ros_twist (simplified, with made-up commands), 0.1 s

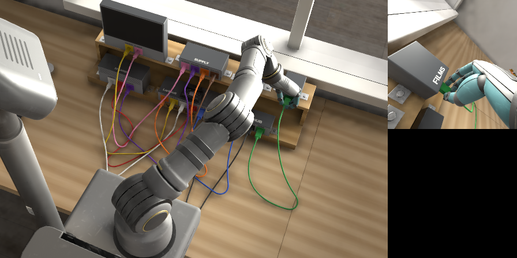R 587 -191 923, 5 -4 -100, -7 -100 3, 8, tips 9 28 104, 19 51 106, 2 46 106. Base. Camera -395 -268 2160, 53 19 -83, 39 -92 4

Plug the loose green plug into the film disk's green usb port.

twist: {linear: {x: 0.000, y: 0.000, z: 0.000}, angular: {x: 0.00, y: 0.00, z: 0.00}}
gripper: {position: 0.000}
thumb: {thumb_x: 0.000, thumb_y: 0.000, thumb_z: 0.000}
index: {index_x: 0.000, index_y: 0.000, index_z: 0.000}
middle: {middle_x: 0.000, middle_y: 0.000, middle_z: 0.000}
cmd_vel: {linear: {x: 0.000, y: 0.000}, angular: {z: 0.00}}
